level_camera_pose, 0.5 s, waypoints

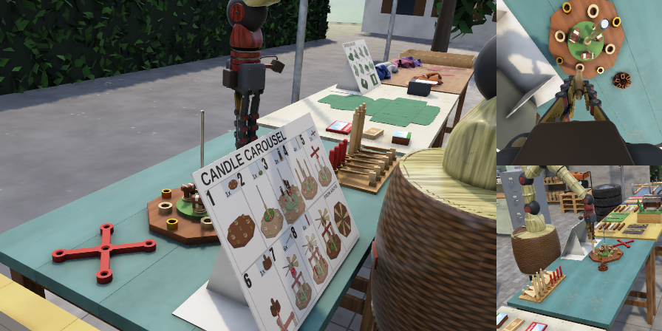R 3 315 920, 1 100 0, -50 1 86, 16. Base. Camera 500, 2 38 93, 100 -5 0
R501579480501600500450501586016 B500500500

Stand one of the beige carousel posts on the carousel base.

R499581478500600499450501586000
